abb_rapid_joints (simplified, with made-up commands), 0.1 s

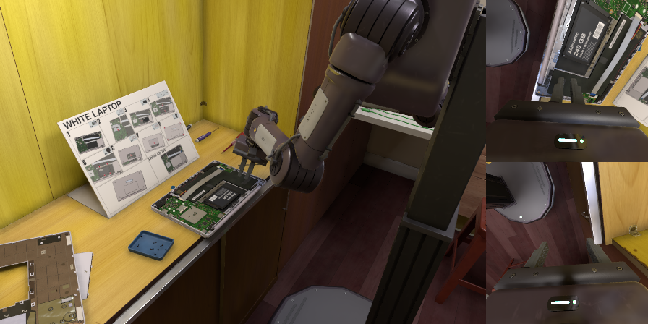R joints -23 2 17 106 -57 -80 -35, 296 -271 820, 0 1 -100, 97 -23 0, 76. L joints 15 12 -50 84 -27 -77 1, 426 11 822, 23 6 -97, 94 25 24, 13. Torso joints 872. Base. Camera -65 881 1501, 42 -73 -54, -85 -52 5
T_ROB_R: MoveAbsJ [-23.4,2.0,17.0,106.4,-57.3,-79.6,-34.5], v10, fine, tool0;
T_ROB_R: g_MoveTo 75.7;
T_ROB_L: MoveAbsJ [14.6,11.6,-50.4,83.7,-26.6,-76.7,1.1], v10, fine, tool0;
T_ROB_L: g_MoveTo 12.7;
Set_torso [871.7];
Set_base [0.0,0.0,0.0];

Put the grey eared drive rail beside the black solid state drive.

T_ROB_R: MoveAbsJ [-21.9,1.1,13.2,106.8,-54.9,-82.4,-31.7], v200, fine, tool0;
T_ROB_R: g_MoveTo 35.7;
T_ROB_L: MoveAbsJ [11.9,12.3,-44.5,87.5,-30.2,-79.0,-0.6], v300, fine, tool0;
T_ROB_L: g_MoveTo 9.7;
Set_base [0.1,0.1,0.0];
